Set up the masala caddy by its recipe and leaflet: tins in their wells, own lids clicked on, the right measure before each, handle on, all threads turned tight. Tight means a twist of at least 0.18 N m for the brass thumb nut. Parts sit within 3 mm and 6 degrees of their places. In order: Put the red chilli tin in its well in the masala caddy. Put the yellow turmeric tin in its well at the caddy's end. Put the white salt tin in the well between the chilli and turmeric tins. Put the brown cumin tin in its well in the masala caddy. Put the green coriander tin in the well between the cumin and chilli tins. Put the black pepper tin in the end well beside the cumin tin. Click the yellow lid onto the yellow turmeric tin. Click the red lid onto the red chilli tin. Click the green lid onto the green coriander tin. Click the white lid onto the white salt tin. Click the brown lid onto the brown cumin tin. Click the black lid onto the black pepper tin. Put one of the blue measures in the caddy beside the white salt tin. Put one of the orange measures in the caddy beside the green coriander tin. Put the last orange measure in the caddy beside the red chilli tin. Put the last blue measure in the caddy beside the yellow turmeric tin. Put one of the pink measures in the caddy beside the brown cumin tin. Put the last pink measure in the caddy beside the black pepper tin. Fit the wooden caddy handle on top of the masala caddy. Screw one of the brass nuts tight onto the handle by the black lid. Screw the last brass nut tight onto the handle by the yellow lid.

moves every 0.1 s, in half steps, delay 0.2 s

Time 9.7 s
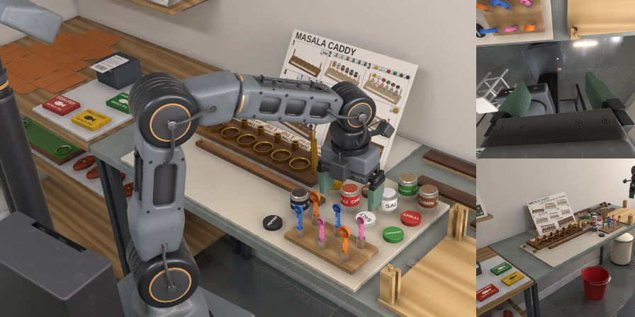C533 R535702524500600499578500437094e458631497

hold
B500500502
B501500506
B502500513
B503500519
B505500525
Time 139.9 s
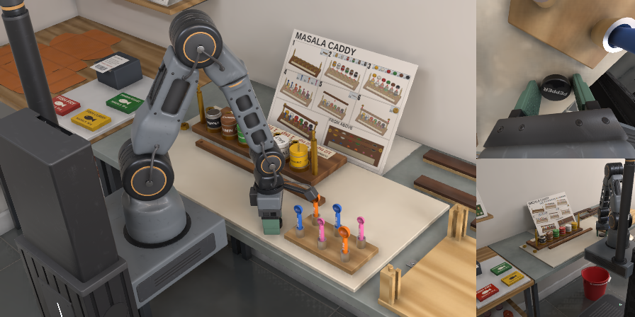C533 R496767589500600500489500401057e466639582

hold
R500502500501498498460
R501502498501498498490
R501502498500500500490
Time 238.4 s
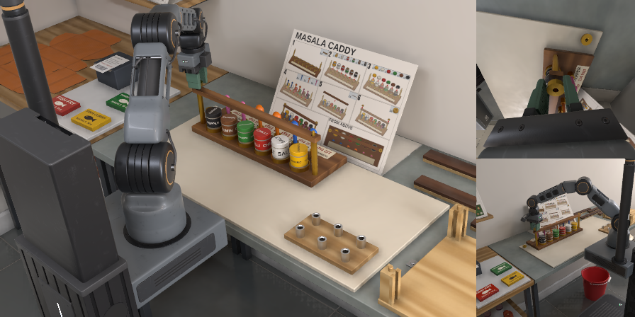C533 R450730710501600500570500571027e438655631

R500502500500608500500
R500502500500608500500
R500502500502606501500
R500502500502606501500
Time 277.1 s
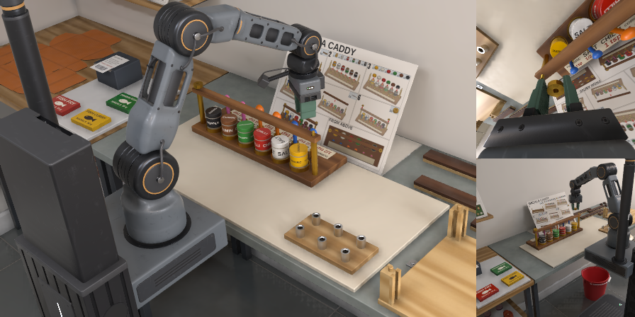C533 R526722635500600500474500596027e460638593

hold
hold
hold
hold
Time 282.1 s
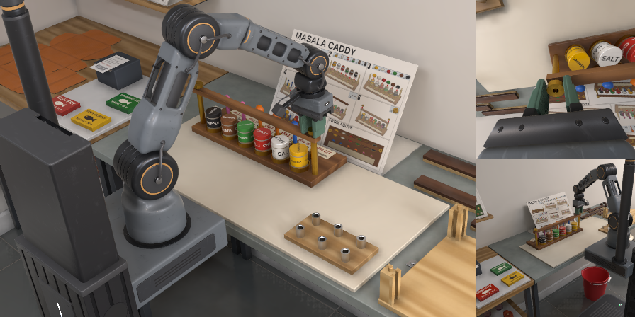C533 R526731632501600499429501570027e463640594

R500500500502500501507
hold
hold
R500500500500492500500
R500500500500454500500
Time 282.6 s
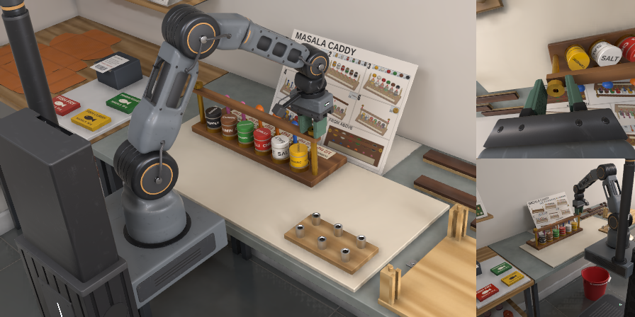C533 R526731632500600500429500570037e463640594

R500500500498414499500
R500500500498398499500
R500500500500394500500
R500500500500394500500
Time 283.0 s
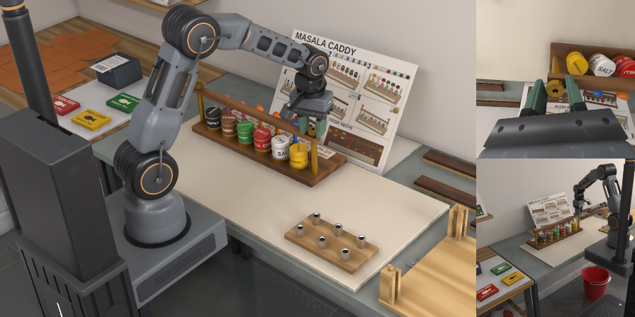C533 R526731632501600500403501523034e463640594

R500500500498392499500
R500500500498394499500
R500500500500394500500
R500500500500392500500
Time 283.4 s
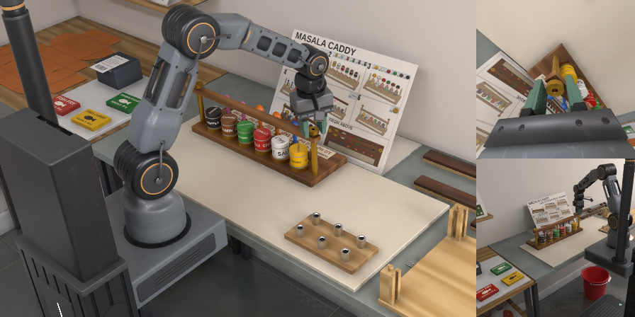C533 R526731632501600500417501444034e463640594

R500500500498392499500
R500500500498392499500
R500500500497394501500
R500500500497394501500
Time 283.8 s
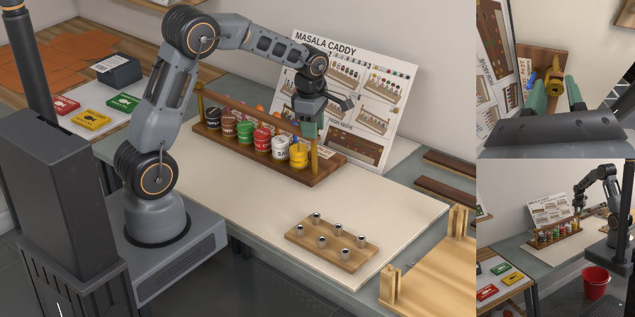C533 R526731632501600500485500401034e462640594

R500500500500394500500
R500500500500394500500
R500500500498394499500
R500500500498392499500
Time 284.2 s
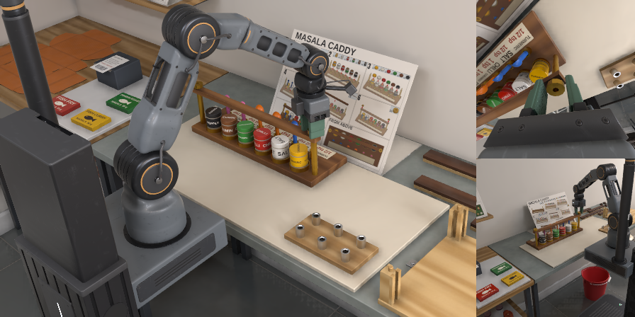C533 R526731632500600500553500415034e463640594

R500500500500394500500
R500500500500392500500
R500500500498394499500
R500500500498392499500
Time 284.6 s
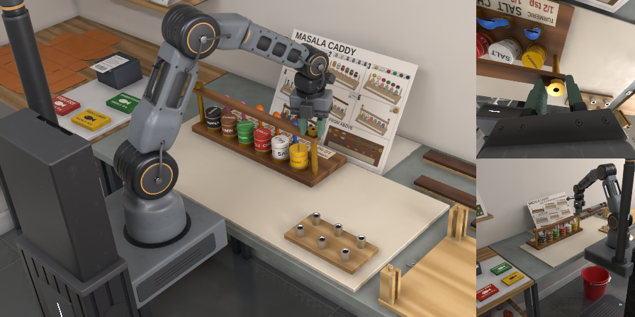C533 R526731632500600500598500482034e463640594

R500500500498392499500
R500500500500394500500
R500500500500394500500
R501500498498394499500
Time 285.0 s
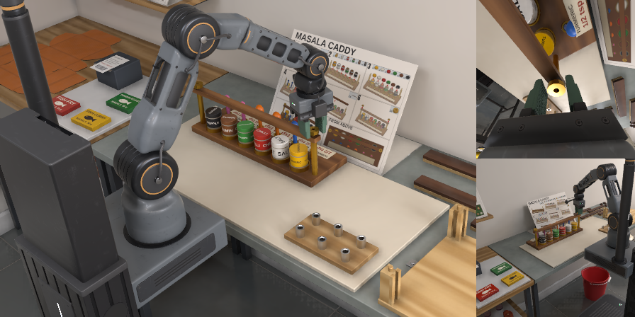C533 R526731632500600500574500568034e463640594

R500500500498394499500
R500500500500392500500
R500500500500400500500
R500500500498438499500
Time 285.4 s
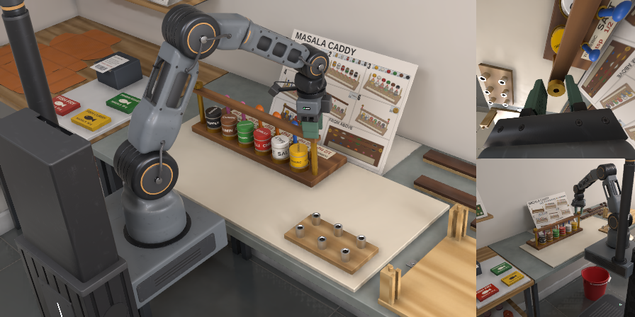C533 R526731632500600500511500599034e463640594

R500500500500480500500
hold
R500500500500500500500
R500500500500500500466
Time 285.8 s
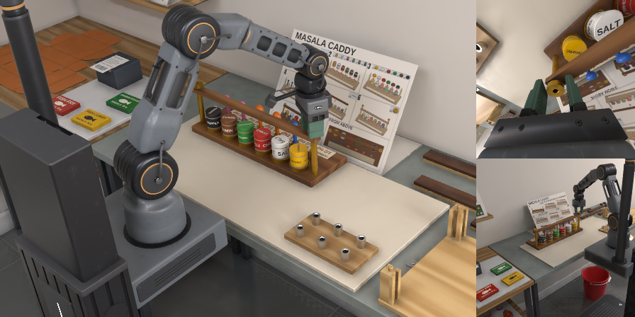C533 R526731632500600500473500596034e463640594

hold
hold
hold
hold
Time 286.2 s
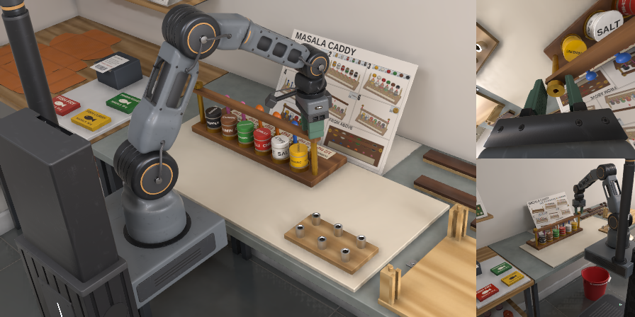C533 R526731632500600500473500596028e463640594

hold
R500498500500508500500
R500500500500546500500
R500500500500586500500
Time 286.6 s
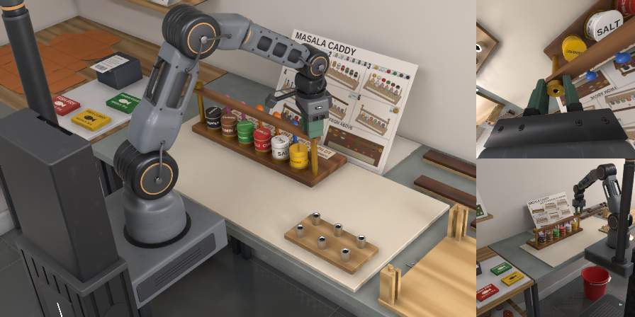C533 R526731632500600500481500598027e463640594

R500500500500602500500
R498500499500606500500
R499500497502608501500
R499500497502608501500
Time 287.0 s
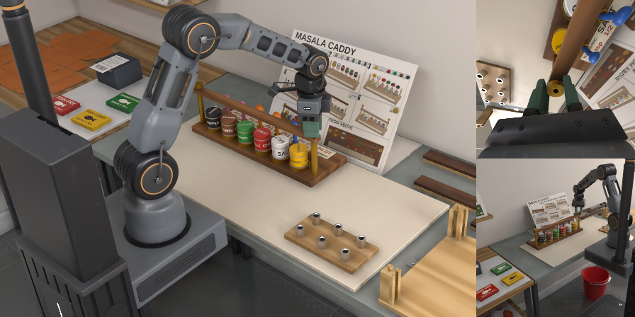C533 R526731633501600500546500589027e463640594

R499500497502608501500
R499500497502606501500
R499500497502608501500
R498500496500608500500
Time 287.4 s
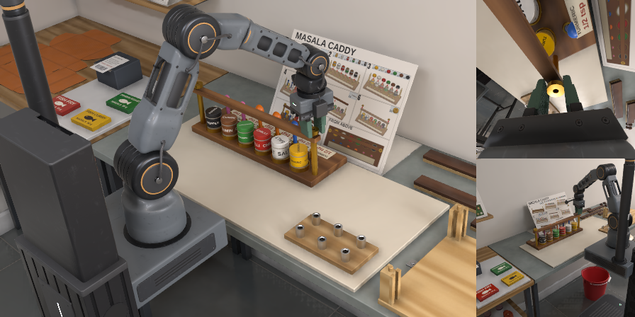C533 R526731633500600500599500516027e463640594

R498500496500608500500
R497500498502608501500
R497500498502608501500
R497500498502606501500
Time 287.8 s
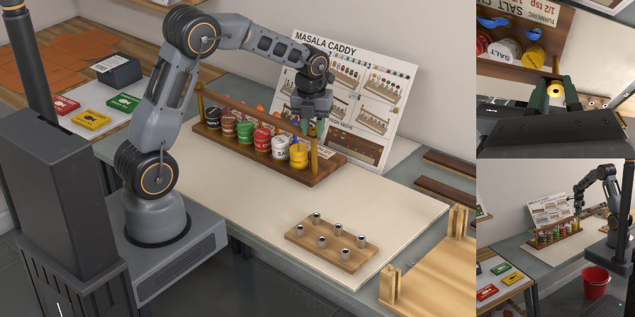C533 R526731633501600500578499438027e463640594

R497500498502606501500
R497500498502608501500
R497500498502608501500
R497500498503608502500
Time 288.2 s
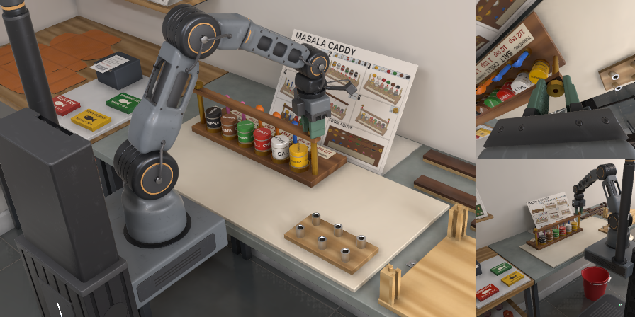C533 R526731632501600499508499400027e463640594

R496500499503606502500
R496500499502608501500
R496500499502608501500
R496500499502606501500
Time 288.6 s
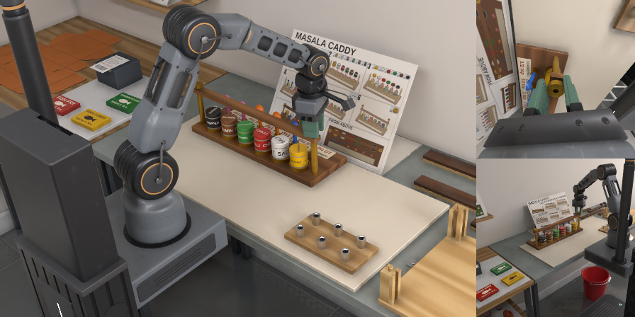C533 R526731632501600499432500427027e463640594

R497500501503606499500
R497500501503608499500
R497500501503606499500
R497500501503608499500
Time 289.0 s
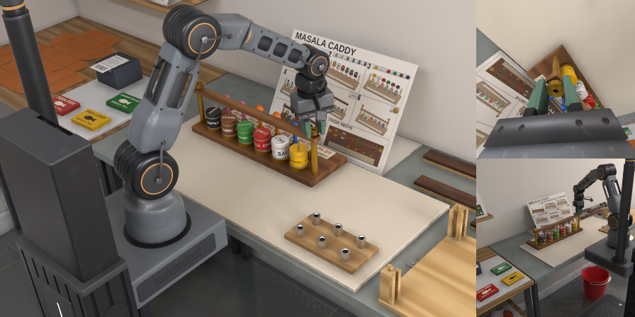C533 R526731632500600499401500489027e463640594

R497500501503606499500
R499498502502600501500
R499498502502562501500
R500498500500520500500
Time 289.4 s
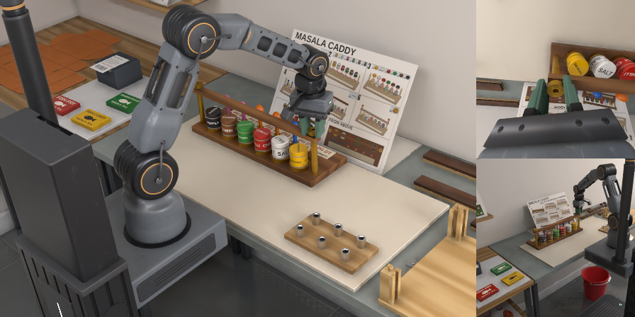C533 R526731632500600499427501568027e463640594

hold
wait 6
R500496500500500500510
R500496500500500500507
hold
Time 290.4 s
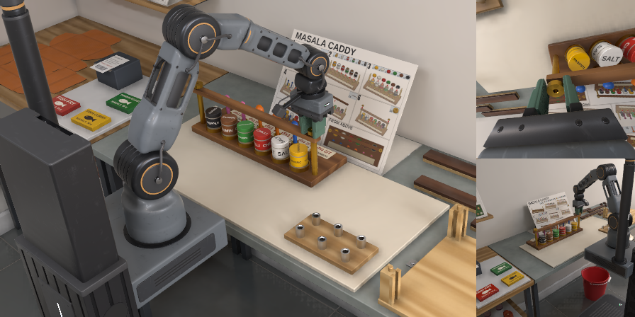C533 R526731632500600499429501571028e463640594

hold
R500502500500476500500
R500502500500432500500
R498500499500402500500
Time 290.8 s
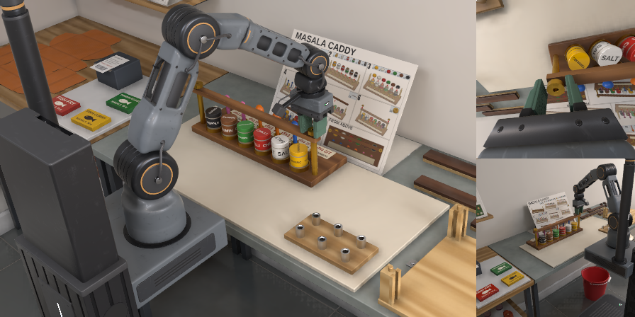C533 R526731632501600500419501559034e463640594

R498500499500396500500
R500500500500394500500
R500500500498392499500
R500500500498392499500
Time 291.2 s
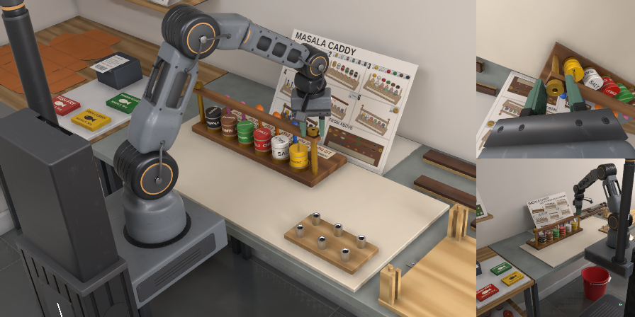C533 R526731632500600500400500493034e463640594

R500500500500394500500
R500500500500394500500
R500500500498394499500
R500500500498392499500
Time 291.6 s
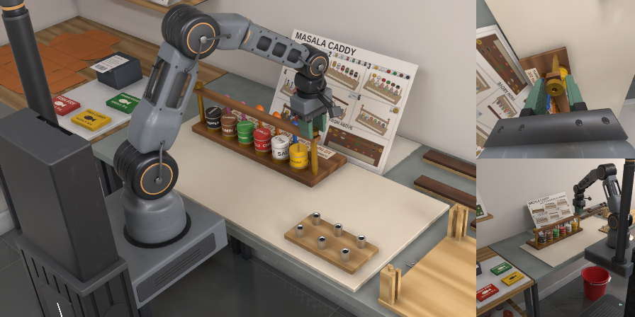C533 R526731632501600500446500416034e463640594

R500500500498392499500
R500500500498394499500
R500500500500394500500
R500500500499392502500
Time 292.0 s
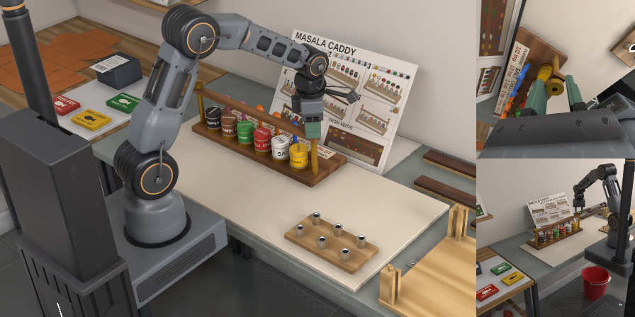C533 R526731632501600500514500401034e462639594

R500500500498394499500
R500500500498394499500
R500500500498394499500
R500500500500394500500
